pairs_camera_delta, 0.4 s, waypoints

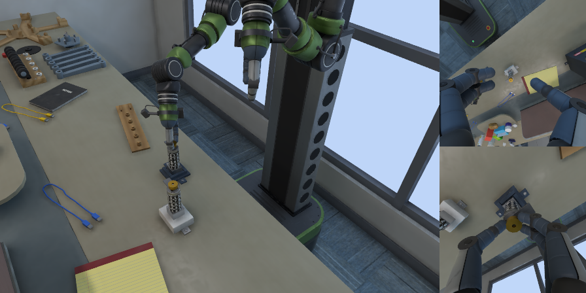R -157 -13 1142, 0 76 65, -3 -65 76, 19, tips 0 -18 145, 12 17 146, -12 19 147. L 70 -126 777, -1 78 63, -6 63 -77, 55, tips 0 37 134, 12 -35 135, -12 -36 135. Base. Camera 848, 1 -78 -63

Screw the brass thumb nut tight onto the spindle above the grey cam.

R: position x=+0 y=+0 z=-2 rotation rx=-1.2 ry=+10.5 rz=+9.3 grip=-15 thumb thumb_x=+0 thumb_y=+7 thumb_z=-3 index index_x=+0 index_y=-5 index_z=-2 middle middle_x=+0 middle_y=-6 middle_z=-2 | L: position x=+0 y=+0 z=+0 grip=+1 thumb thumb_x=+0 thumb_y=+0 thumb_z=+0 index index_x=+0 index_y=+0 index_z=+0 middle middle_x=+0 middle_y=+0 middle_z=+0 | base forward=+0 left=+0 turn_left=+0.0
